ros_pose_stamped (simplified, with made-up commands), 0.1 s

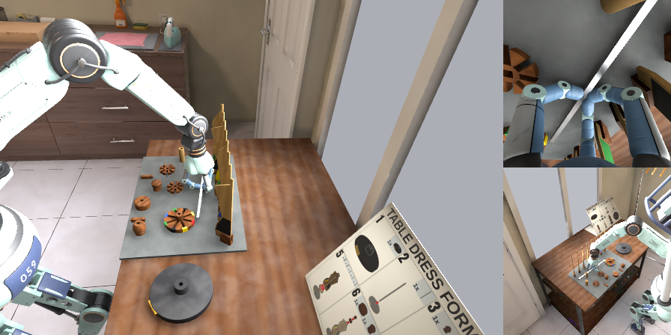R 472 292 8, 11 1 -99, 99 0 11, 5, tips 0 -15 132, 5 5 132, -7 5 131. Base. Camera 554 -508 717, 8 79 -61, 100 -4 7
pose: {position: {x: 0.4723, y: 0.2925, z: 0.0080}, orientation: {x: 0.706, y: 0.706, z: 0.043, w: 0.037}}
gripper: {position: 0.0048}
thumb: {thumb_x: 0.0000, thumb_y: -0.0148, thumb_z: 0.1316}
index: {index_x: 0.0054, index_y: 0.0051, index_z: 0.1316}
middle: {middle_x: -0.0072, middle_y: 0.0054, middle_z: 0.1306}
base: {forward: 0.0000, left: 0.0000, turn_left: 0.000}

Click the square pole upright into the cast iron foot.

pose: {position: {x: 0.4723, y: 0.2925, z: 0.0150}, orientation: {x: 0.706, y: 0.706, z: 0.043, w: 0.038}}
gripper: {position: 0.0000}
thumb: {thumb_x: 0.0000, thumb_y: -0.0076, thumb_z: 0.1278}
index: {index_x: -0.0029, index_y: -0.0017, index_z: 0.1239}
middle: {middle_x: 0.0001, middle_y: 0.0001, middle_z: 0.1248}
